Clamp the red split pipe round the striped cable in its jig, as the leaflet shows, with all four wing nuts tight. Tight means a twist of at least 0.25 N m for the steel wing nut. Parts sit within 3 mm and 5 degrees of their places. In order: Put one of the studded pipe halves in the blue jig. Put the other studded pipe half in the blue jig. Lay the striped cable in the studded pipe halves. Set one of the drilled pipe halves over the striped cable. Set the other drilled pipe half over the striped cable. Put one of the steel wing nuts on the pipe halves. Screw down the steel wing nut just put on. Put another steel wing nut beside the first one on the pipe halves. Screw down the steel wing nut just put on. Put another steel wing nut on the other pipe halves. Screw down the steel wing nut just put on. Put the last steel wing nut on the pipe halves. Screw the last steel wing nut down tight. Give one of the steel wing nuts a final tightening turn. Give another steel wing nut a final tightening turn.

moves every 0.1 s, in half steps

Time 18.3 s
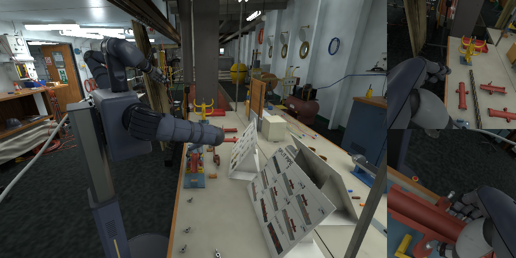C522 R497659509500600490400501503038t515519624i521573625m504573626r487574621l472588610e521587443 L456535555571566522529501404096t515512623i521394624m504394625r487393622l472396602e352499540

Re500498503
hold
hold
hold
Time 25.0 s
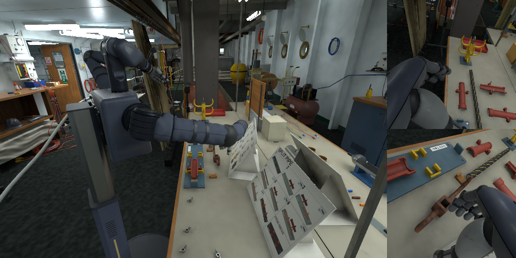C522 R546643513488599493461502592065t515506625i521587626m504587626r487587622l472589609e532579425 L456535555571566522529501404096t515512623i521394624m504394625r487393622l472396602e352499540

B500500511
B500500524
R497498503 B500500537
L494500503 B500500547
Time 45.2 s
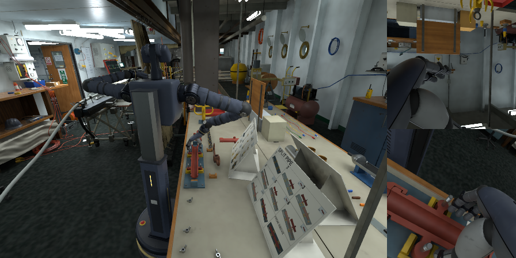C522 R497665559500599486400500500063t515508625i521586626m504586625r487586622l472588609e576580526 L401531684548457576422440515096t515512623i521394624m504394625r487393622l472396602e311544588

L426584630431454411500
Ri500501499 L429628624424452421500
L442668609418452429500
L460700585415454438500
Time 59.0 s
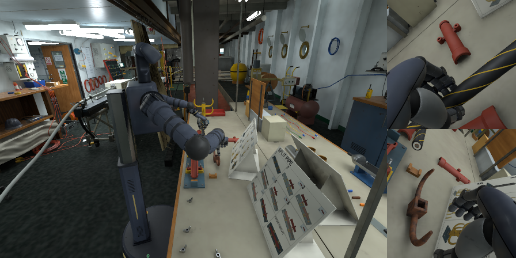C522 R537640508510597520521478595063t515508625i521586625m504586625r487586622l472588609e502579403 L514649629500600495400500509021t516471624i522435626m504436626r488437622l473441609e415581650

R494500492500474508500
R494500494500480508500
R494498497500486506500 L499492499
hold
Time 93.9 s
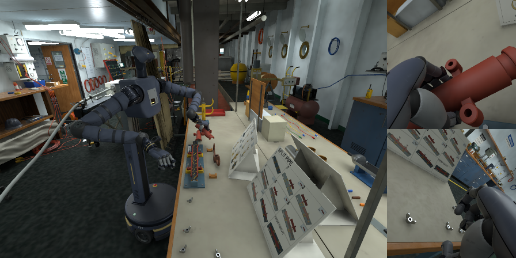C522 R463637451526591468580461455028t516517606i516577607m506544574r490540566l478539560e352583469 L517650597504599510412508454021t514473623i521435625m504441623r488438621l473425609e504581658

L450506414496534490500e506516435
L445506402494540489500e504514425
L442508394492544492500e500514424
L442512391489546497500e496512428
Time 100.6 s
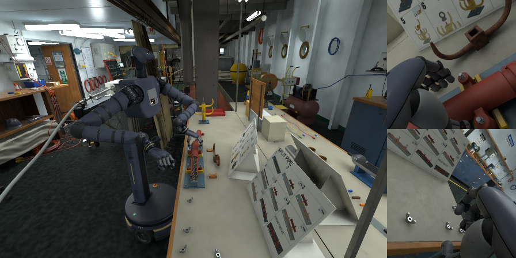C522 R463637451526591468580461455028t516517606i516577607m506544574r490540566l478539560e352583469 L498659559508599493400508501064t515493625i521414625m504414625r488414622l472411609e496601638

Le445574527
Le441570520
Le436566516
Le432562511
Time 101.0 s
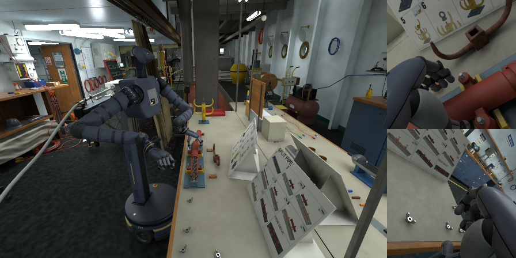C522 R463637451526591468580461455028t516517606i516577607m506544574r490540566l478539560e352583469 L498659559508599493400508501064t515493625i521414625m504414625r488414622l472411609e484616643

Le426558506
Le424554500
Le419550496
Le415546489
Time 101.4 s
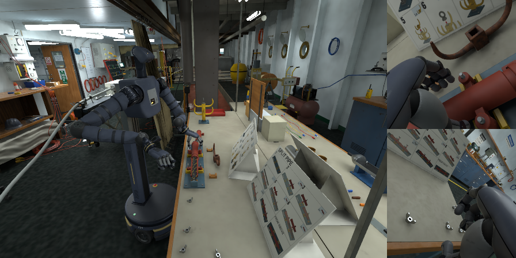C522 R463637451526591468580461455028t516517606i516577607m506544574r490540566l478539560e352583469 L498659559508599493400508502064t515493625i521414625m504414625r488414622l472411609e467628643

Le412540483
Le409534477
Le407528472
Le407520466
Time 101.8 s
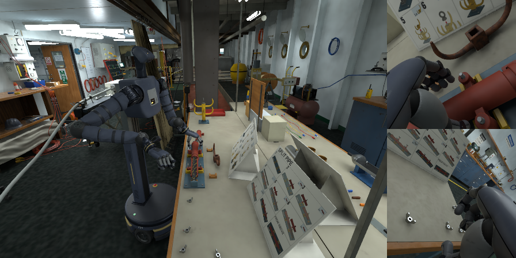C522 R463637451526591468580461455028t516517606i516577607m506544574r490540566l478539560e352583469 L498659559508599493400508502064t515493625i521414625m504414625r488414622l472411609e447636638

Le407514460
L500492506500502497500m500499500e431508473
L500470520499510496500e490502518
L501458530499522493500e525500554
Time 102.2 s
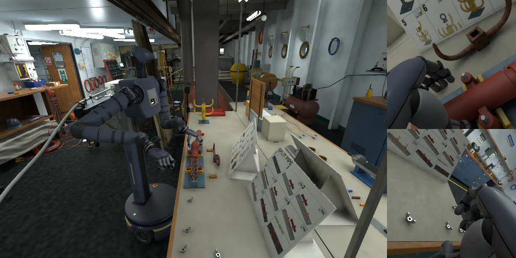C522 R462637451526591468580461455028t516517606i516577607m506544574r490540566l478539560e352583469 L497656561509599492401509505064t515493625i521414625m504414625r488414622l472411609e435638635

L504470535499530490500e525498571
L503486537500534489500
L500492537500534489500
L500494537500534489500
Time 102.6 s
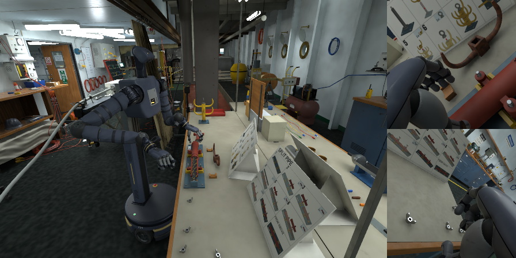C522 R463637451526591468580461455028t516517606i516577607m506544574r490540566l478539560e352583469 L498651569515598489406517529064t515493625i521414625m504413625r488414622l472411609e439637652

L501496535501536487500
L503496537501536487500
L503498537503534489500
R501500507501498501500 L503500537504534487500
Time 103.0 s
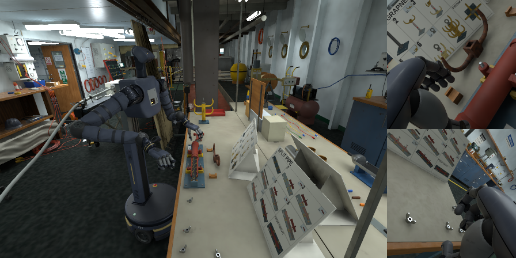C522 R463637451526591468580461455028t516517606i516577607m506544574r490540566l478539560e352583469 L499651577521597486419525553064t515493625i521414625m504413625r488414622l472411609e444631670

R506502523506494500500 L503500537504534487500
R513506544508490500500 L503500537506534489500
R520508568513484501500 L503500537507534487500
R525510588517480500500e525494480 L504500538507534487500
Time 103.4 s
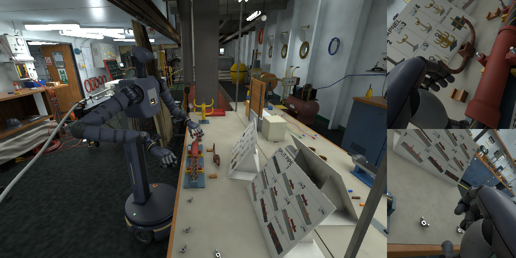C522 R465638461527593476584465459028t516517606i516577607m506544574r490540566l478539560e354583468 L500650585527595485439529573064t515493625i521414625m504413625r488414622l472411609e449620687

R528510596516478499500 L504500538508534489500
R527512598514478497500 L503502537508534489500
R528512599511478497500 L503502537508534489500
R527512600510478496500 L501502538510534490500
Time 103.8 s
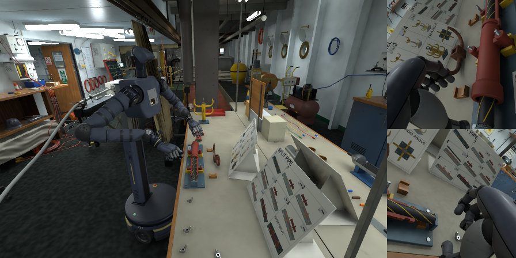C522 R472641483531594490589467470028t516517606i516577607m506544574r490540566l478539560e361587465 L501651593532593483463528588064t515493625i521414625m504413625r488414622l472411609e456606700

R527512600507478496500 L501500538511534492500
R528514602504478496500e533564521 L503500537511534492500
R530514600503480494500e534570531 L503502537511534492500
R528514599500480494500e534574540 L503502537513534493500
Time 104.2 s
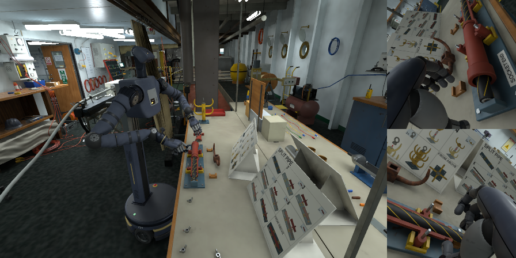C522 R478643505536593498592465483028t516517606i516577607m506544574r490540566l478539560e368601470 L501651601534592483489522597064t515493625i521414625m504413625r488414622l472411609e463590707

R527512600497480494500e537574545 L504500538513534493500
R528512602496480496500e542570548 L504500538511534494500
R530512603494480497500e547566552 L504500538513534496500
R528514602494482497500e550560555 L504500538514534497500
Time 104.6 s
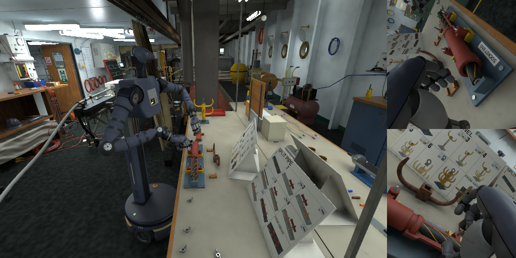C522 R485646528538592501592462498028t516517606i516577607m506544574r490540566l478539560e377617481 L502651610534592483515512598064t515493625i521414625m504413625r488414622l472411609e468577710

R528514602494482500500 L503500537514536497500
R528512602494480500500 L503500537511536497500
R528512602493480501500 L503500537510536499500
R528512602494482503500 L503500537511536500500
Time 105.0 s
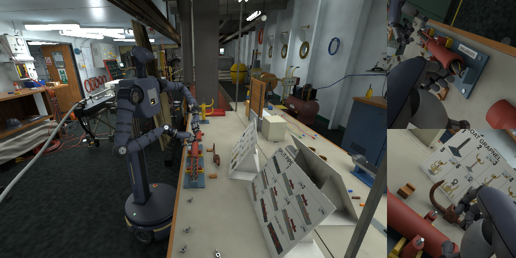C522 R491649551538592501592462514028t516517606i516577607m506544574r490540566l478539560e390629494 L503651618532593483541503591064t515493625i521414625m504413625r488414622l472411609e468572711

R528512602496482504500 L504500535511536500500
R530512600496480507500e572522555 L504500535510536501500
R530510600497480508500e575514552 L506500537510536501500
R530510600500480508500e572508555 L506500537511536503500
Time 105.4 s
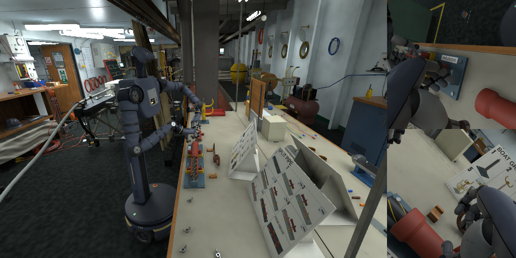C522 R497652573533594503590467528028t516517606i516577607m506544574r490540566l478539560e405634508 L504651626527595482565497576064t515493625i521414625m504413625r488414622l472411609e469571710

R530512600503480511500e571504557 L504502535510536504500
R530512600504478513500 L504502535507536504500
R531512599507478513500 L506502537506536506500
R530512598511478514500 L506504537506536506500
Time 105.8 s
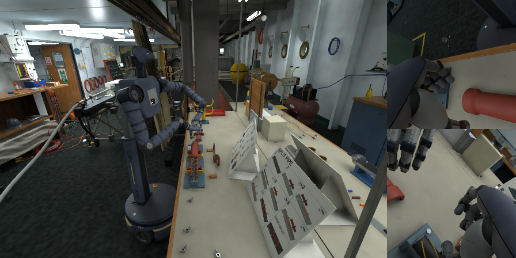C522 R504655596524597510587474542028t516517606i516577607m506544574r490540566l478539560e421634521 L504651634518596481583495555064t515493625i521414625m504413625r488414622l472411609e472572709

R531516596513478516500 L506506534506536506500
R530522592516478516500e566476541 L506508534504536507500
R525532579517480514500e569468518 L507510535503536508500
R520540554517484511500e562468500 L506514534501536507500
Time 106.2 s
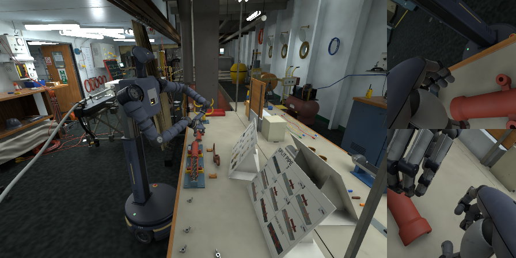C522 R509660617510597522582480554028t516517606i516577607m506544574r490540566l478539560e436628530 L505653642507598479595499530064t515493625i521414625m504413625r488414622l472411609e475574705

R511540523513490507500e540478486 L506520528499536507500e523508480
R504530501507496504500e517490486 L503524523499536507500
R500516494504498501500 L501526513499532507500
L500532506499526507500
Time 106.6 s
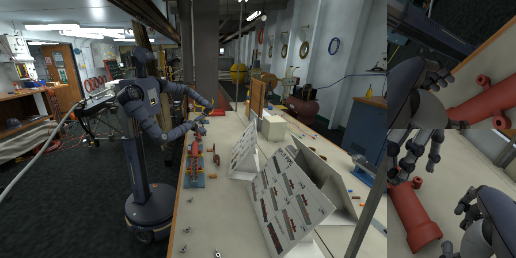C522 R511667620505596528580479557028t516517606i516577607m506544574r490540566l478539560e442625528 L506658647496597477600505503064t515493625i521414625m504413625r488414622l472411609e480577701

L500534503499518504500
L501528501499510501500
hold
hold
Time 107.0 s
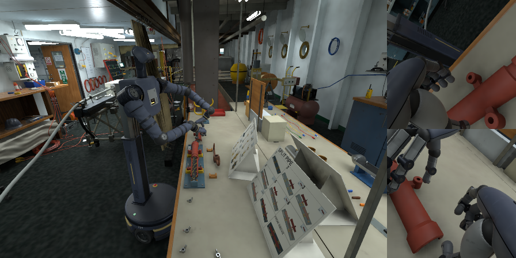C522 R511667620505596529580479557028t516517606i516577607m506544574r490540566l478539560e441625528 L506664648492597476600507494064t515493625i521414625m504413625r488414622l472411609e482581697

hold
hold
L500500500
R501500501
hold
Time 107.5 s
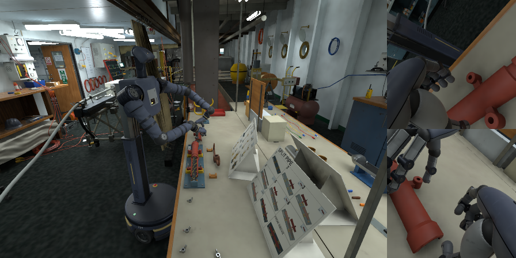C522 R511667620505596529580479557028t516517606i516577607m506544574r490540566l478539560e442625528 L506664648492597476600507494064t515493625i521414625m504413625r488414622l472411609e482580697

hold
hold
R501510504e508492500 L503512500
R503524508e517486500 L506526500500502500500
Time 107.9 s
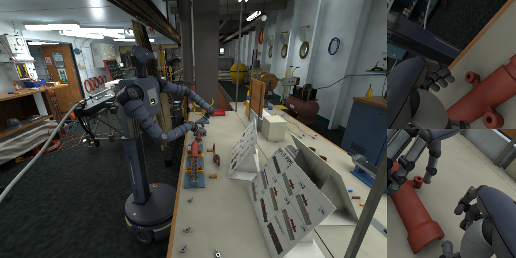C522 R511668621505596529580479557028t516517606i516577607m506544574r490540566l478539560e442625528 L506665648492597476600507494064t515493625i521414625m504413625r488414622l472411609e483581697

R504538507501500501500e518488501 L506534500
R504544507e517490506 L503536500
R503532514e516492513 L500530500
R499514521e513492518 L500522500
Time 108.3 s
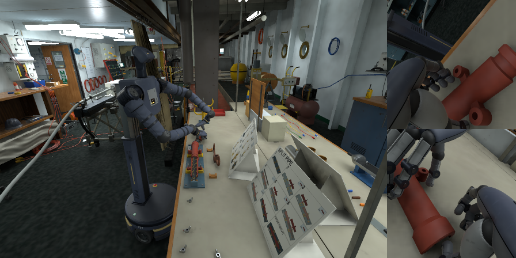C522 R512676623504596529580479557028t516517606i516577607m506544574r490540566l478539560e446622529 L507673648492597476600507493064t515493625i521414625m504413625r488414622l472411609e484584694

R497504523e511492517 L499512501
R501500518e511492514
R501500510 Li500500501
R501496504 L500500500501500501500
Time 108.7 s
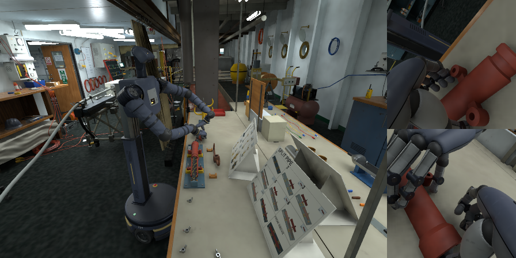C522 R512676627504596529580479557028t516517606i516577607m506544574r490540566l478539560e448621532 L507673648492597476600506494065t515493625i521413625m504413625r488414622l472411609e484585693

R500484503e513490496
R500466506e525480489
R500450508e531474486 Lt500499499
R499444510t501500500e533470487
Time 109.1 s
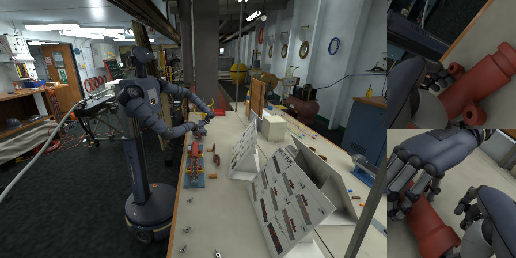C522 R512669628505595529580479556028t515517607i516577607m506544574r490540566l478539560e452618530 L507673648492597477600507494064t515493624i521413626m504413625r488414622l472411609e484585693

R500450508e527474493
R500462506
R500476503 L499500499i500501499
Lt500501501
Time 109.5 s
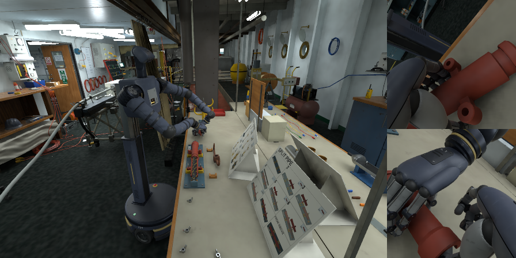C522 R512663629505595529580479556029t516516607i516577607m506544574r490540566l478539560e455614529 L507673648492597477600507494064t515492624i521414625m504413625r488414622l472411609e484585693

hold
Li500499500
Rt500501498
L500502500
L500504500500502500500t500497500i500505500m500504500r500504500l500504500
Rt500501499 Lt500489500i500513500m500512500r500512500l500512500
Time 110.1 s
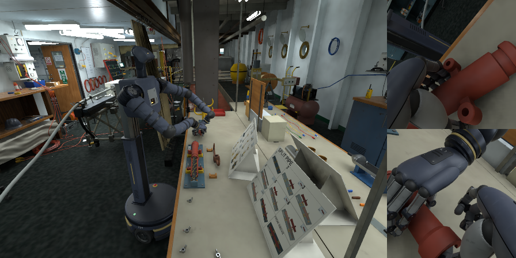C522 R512663629505595529580479556028t516517607i516577607m506544574r490540566l478539560e456614529 L507673648492597477600507493063t514492625i521414625m504414625r488414622l472412609e484585693

Li500513500m500512500l500512500
Rt500500499 Lt501489500i500512500m500512500r500512500l500511500
Lt501490500i500512500m500512500r500513500l500507500
Lt502490500i500510500m500511500r500506500l500498500
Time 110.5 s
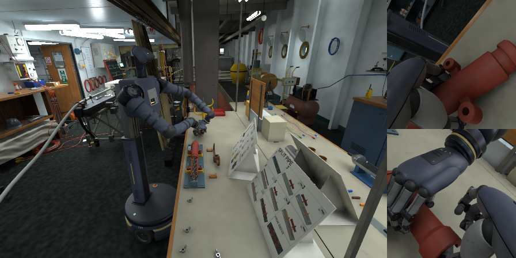C522 R512663629505595529580479556027t516518607i516577607m506544574r490540566l478539560e456614529 L507673648492597477600506493039t514483625i521430625m504429625r488430622l472424609e484585693

Lt501489500i500499500m500505500r500506500
Rt501499499 Lt502498499i500502499r500505499l501500500
Lt502491497i500507498m500501499l501500500
Rt501499499 Lt503481494i500515496m500504498l500501500
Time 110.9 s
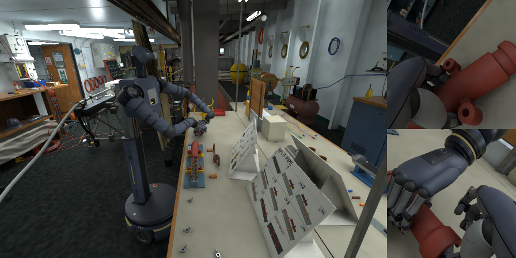C522 R512663629504595529580479557027t516518606i516577607m506544574r490540566l478539560e456614529 L507674648492597477600507493028t514476624i521432625m504435625r488435622l473423609e484585693

Lt503473491i499517495m500506497r500504499l500501500
Lt503477493r500504499
Lt502481495i499515496m500503499r500505499
Rt501498499 Lt502487497i500513497m500501500
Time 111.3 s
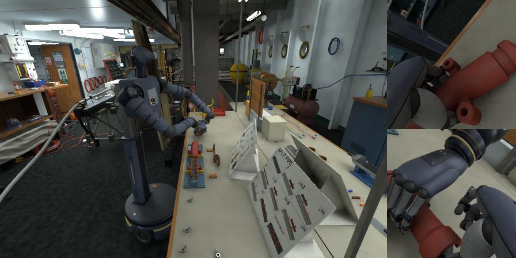C522 R512662629504595529580479557028t516517606i516577607m506544574r490540566l478539560e456614529 L507674648491597477599507492020t514472623i521434624m504440623r487436622l473424609e484585692

Rt501498500 Lt502483496i500515497
Lt503478493i500517495m500502499r501505498
L500490500504498499500t502478493
R499498496 L500480500510498499500
R497496480 L500470497513500499500m500502500r500504499
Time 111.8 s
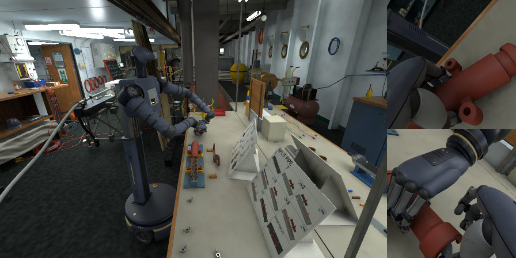C522 R512662629504596529580479557029t517516607i516577607m506544574r490540566l478539560e456614528 L507672648492598482600507493020t515472623i521435624m504440623r488437621l473424609e485585693

R497494463t499500500 L499464496514500500500
R496494456t499501500 L499460496513500499500
R496496462 L499468496510500499500
R497496480 L500480497506500500500
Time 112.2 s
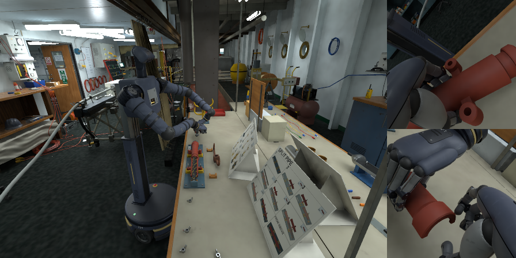C522 R512661621504596529580479556028t516517607i516577607m506544574r490540566l478539560e455614521 L507666648493599490600507494020t515472623i521434625m504440623r488437621l473424609e485582693

R499498496
hold
hold
L497494497
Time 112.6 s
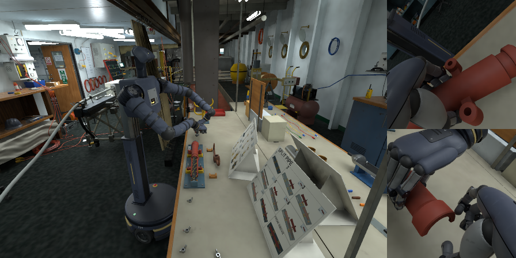C522 R512661621504596529580479557028t516517607i516577607m506544574r490540566l478539560e455614520 L507666648492599490600507494020t515472623i521434624m504440623r488437621l473424609e486582693

Lt501479494m500502499
R497498497 L497494497
R497498497 L497492497
L497492497
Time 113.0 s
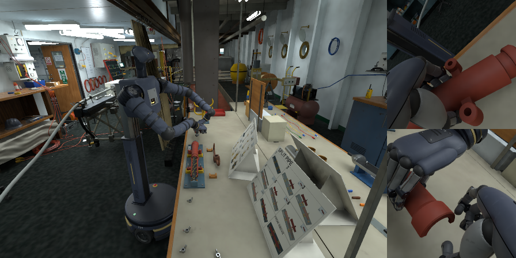C522 R512661620504596529580479557028t516517607i516577607m506544574r490540566l478539560e455614520 L507666648492599490600507494020t515472623i521435624m504441623r488437621l473424609e486582693

hold
hold
R497484497496504496500 L496490499503494500500
R494470489492506492500 L490488499503486500500
R487466462489510486500 L484484499501476499500
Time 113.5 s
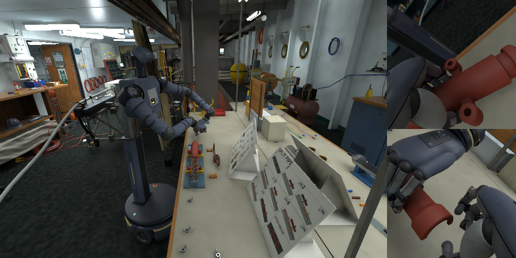C522 R511658619508596526580479555028t516517607i516577607m506544574r490540566l478539560e454614519 L506666647493599491600507499020t514472623i521435624m504441623r488437621l473424609e485582694

R482470431487516482500e475512449 L479480499501468499500
R477476404487520479500e459516431 L475476497504462499500
R475480387487522476500e443516421 L472476497504458499500
R473484377492522477500e434512414 L472474497501456499500t500479494i499516496
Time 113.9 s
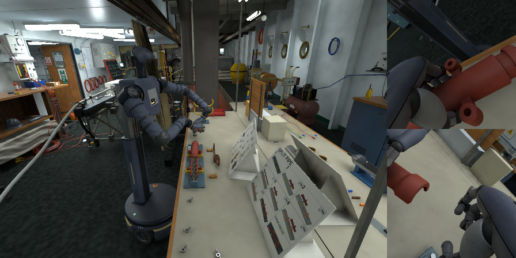C522 R508652599526596514584470546028t516517607i516577607m506544574r490540566l478539560e445617505 L501662647496600492596506527020t514472623i521435624m504441623r488437621l473424609e479578701

R473486374496522482500e428504411 L472474497501454499500
R475488373500522486500e424494412 L472476497501454499500
R476488374501520490500e421484412 L472474497499454499500
R476488374506518494500e422472414 L472474497499454499500
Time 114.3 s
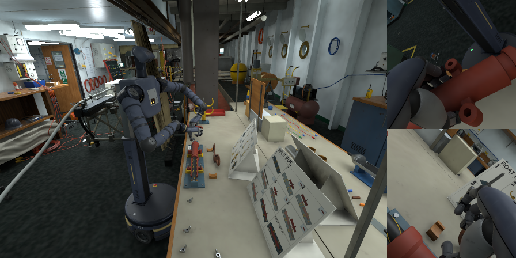C522 R503649572538592508586461532028t516517607i516577607m506544574r490540566l478539560e429616486 L495658646500600492581505559020t513472623i521434625m504441623r487437621l473424609e470572710

R476486374507518499500e422462417 L469474497500456500500
R477486373506520500500e425450422 L469474497499456499500
R477486373506520503500e428440428 L470476499499454499500
R477486376504518504500e431434434 L472476497499454499500
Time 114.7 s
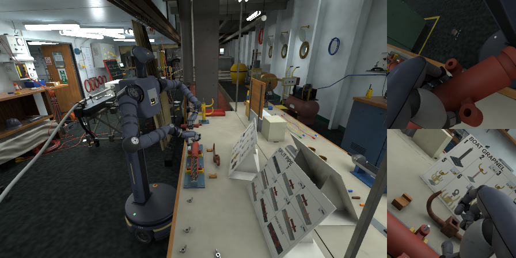C522 R498646544540592507590460518028t516517607i516577607m506544574r490540566l478539560e412605468 L489654646504600492556504583020t513472623i521434625m504441623r487437621l473424609e459564716

R477486376503518506500e434430442 L472476497499456499500
R480486376500520506500e439426451 L473476499496456499500
R479486377496522504500e445424459 L473478499496458499500
R477486378492522503500 L479480499499468499500
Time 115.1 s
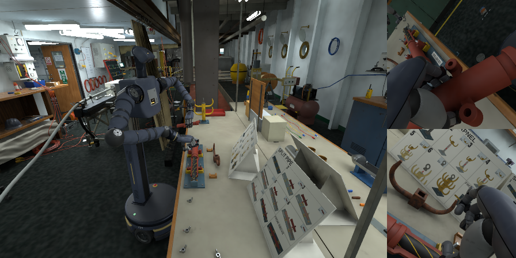C522 R493643516537593502593463504028t516517607i516577607m506544574r490540566l478539560e398589457 L484650646508599492525506597020t513473623i521434625m504441623r487437621l473424609e450556720

R479486380487522501500 L483484497499476499500
R480488387483522500500 L490488499497486500500
R482490402484518499500 Lt502479494i499517494m500503498l501500500
R487492431487514499500
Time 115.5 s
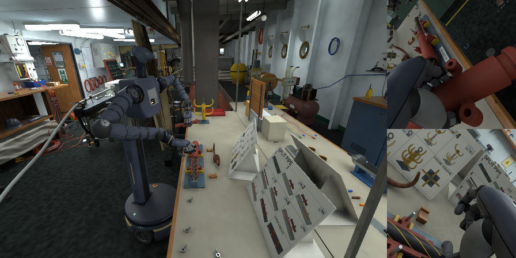C522 R489640491536592486593463493028t516517607i516577607m506544574r490540566l478539560e388576453 L481649645509599492513507599020t513473623i521434625m504441623r487437621l473424609e446552721

R493496459492508497500
R496500482496504499500
hold
hold
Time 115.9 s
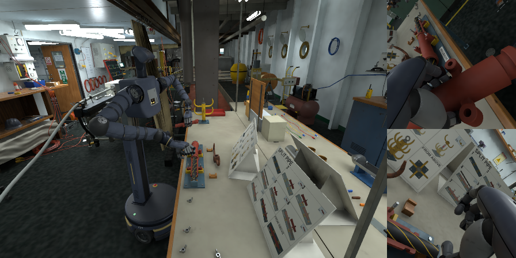C522 R488639485536591481592462491028t516517607i516577607m506544574r490540566l478539560e387574452 L482649645509599492514507599019t514473623i521435624m504441622r487437621l473424609e446552721

hold
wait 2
R500500503 L499494501
hold
L499492501501498501500
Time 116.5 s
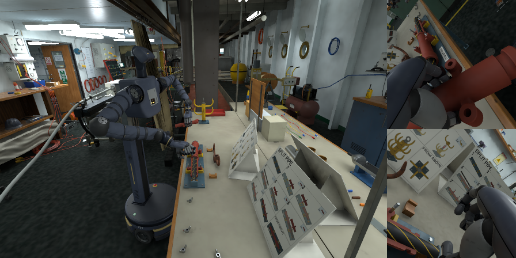C522 R488639486536591481592462491028t516517607i516577607m506544574r490540566l478539560e387575453 L482649646509599492514507599019t514473623i521435624m504441622r487437621l473424609e446552721

L500492500
L499494499500500500500
hold
B500500496
